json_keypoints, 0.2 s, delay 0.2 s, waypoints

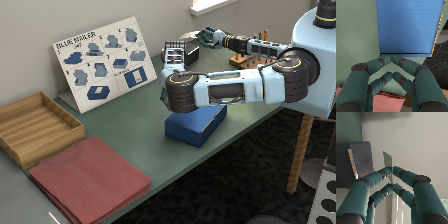R 659 -443 961, 99 -9 -7, 7 0 100, 0, tips 19 -5 130, 19 7 131, -19 8 131, -19 -4 131. L 484 107 948, 0 0 -100, -100 0 0, 0, tips 18 6 130, 19 -7 130, -19 -5 130, -19 9 130. Base. Camera -128 1197 1807, 41 -70 -58, -86 -51 0
{"right": {"points": [539.5, -431.6, 970.1, 657.9, -442.8, 951.2, 659.4, -442.8, 971.1], "thumb": [18.7, -5.0, 130.4], "index": [18.6, 6.7, 131.0], "middle": [-18.6, 7.8, 130.8], "ring": [-18.6, -3.9, 130.9]}, "left": {"points": [484.6, 107.2, 1067.6, 474.4, 107.4, 947.6, 494.4, 107.3, 947.5], "thumb": [18.5, 6.1, 130.0], "index": [18.6, -7.1, 130.1], "middle": [-18.6, -4.9, 129.8], "ring": [-18.6, 9.2, 129.9]}, "base": [0.0, 0.0, 0.000]}

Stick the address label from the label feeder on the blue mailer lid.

{"right": {"points": [489.6, -351.0, 984.4, 608.1, -360.4, 965.5, 609.6, -360.4, 985.5], "thumb": [18.7, 3.0, 127.4], "index": [18.6, -6.3, 124.8], "middle": [-18.6, -4.6, 125.3], "ring": [-18.6, 8.0, 124.9]}, "left": {"points": [484.5, 107.5, 1067.1, 474.4, 107.8, 947.2, 494.5, 107.7, 947.1], "thumb": [18.5, 4.7, 128.8], "index": [18.6, -3.0, 129.0], "middle": [-18.6, -3.7, 129.2], "ring": [-18.6, 8.2, 129.8]}, "base": [-0.1, -0.2, 0.000]}
